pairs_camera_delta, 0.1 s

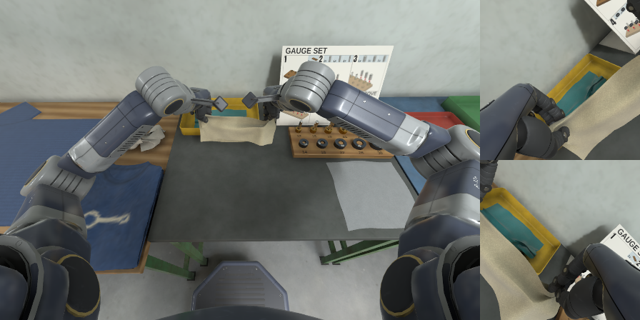R 88 -130 565, 0 46 89, -19 -87 45, 0, tips 11 47 120, 22 48 125, 4 59 125, -13 47 122, -28 61 109. L -108 -128 575, 0 45 89, -20 87 -44, 0, tips 17 -44 121, 21 -58 126, 5 -55 124, -13 -52 122, -27 -54 109. Base. Head 0 54. Camera 582, 0 -58 -81

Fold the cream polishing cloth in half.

R: position x=-16 y=-24 z=+15 rotation rx=+2.4 ry=+0.0 rz=+0.0 thumb thumb_x=+7 thumb_y=+15 thumb_z=-7 index index_x=-3 index_y=-16 index_z=-7 middle middle_x=+0 middle_y=-6 middle_z=-3 ring ring_x=+0 ring_y=+0 ring_z=+0 little little_x=+0 little_y=+0 little_z=+0 | L: position x=-16 y=-23 z=+15 rotation rx=+1.9 ry=-0.3 rz=-0.4 thumb thumb_x=+1 thumb_y=-14 thumb_z=-6 index index_x=-1 index_y=+14 index_z=-5 middle middle_x=+0 middle_y=+4 middle_z=-2 ring ring_x=+0 ring_y=+0 ring_z=+0 little little_x=+0 little_y=+0 little_z=+0
